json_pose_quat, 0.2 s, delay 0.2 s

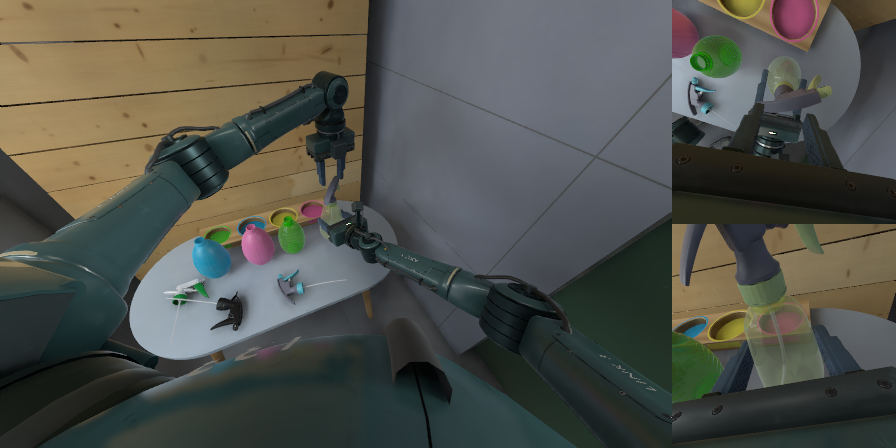R 598 168 76, 65 70 -30, 73 -69 -1, 68. L 597 165 231, 0 0 -100, 74 -68 0, 46. Base. Camera 107 21 582, 67 18 -72, 26 -97 0
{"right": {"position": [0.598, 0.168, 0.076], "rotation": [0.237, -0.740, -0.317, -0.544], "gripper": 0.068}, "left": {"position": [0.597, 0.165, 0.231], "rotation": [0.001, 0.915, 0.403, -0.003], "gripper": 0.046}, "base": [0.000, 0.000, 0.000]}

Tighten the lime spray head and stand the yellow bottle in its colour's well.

{"right": {"gripper": 0.063}, "left": {"rotation": [-0.001, 0.644, 0.765, -0.002]}}
